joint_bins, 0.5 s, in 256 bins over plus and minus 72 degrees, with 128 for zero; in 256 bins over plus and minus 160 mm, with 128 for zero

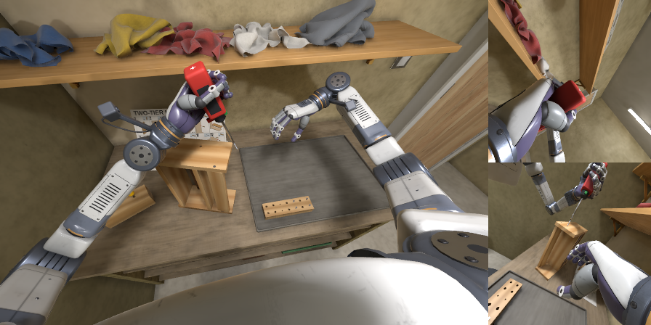R joints 46 45 -27 74 115 -99 -66, 521 -266 310, -20 39 -90, 2 92 39, 61, tips 15 9 125, 21 85 125, 4 85 125, -13 85 122, -27 87 109. L joints 39 29 -46 119 99 -5 55, 462 -59 561, -28 -86 41, -96 24 -16, 0, tips 18 -40 119, 20 -53 120, 6 -43 118, -12 -42 111, -28 -61 110. Torso joints 872. Base. Head -14 52. Camera 123 -18 736, 60 -15 -79, -24 -97 0

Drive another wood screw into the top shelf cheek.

128 128 128 128 128 128 128 162 128 128 128 128 128 128 128 128 128 128 128 128 128 128 128 131 143 155 118 154 93 117 0 128 128 128 128 128 128 128 128 128 128 128 128 128 128 128 128 128 128 128 128 128
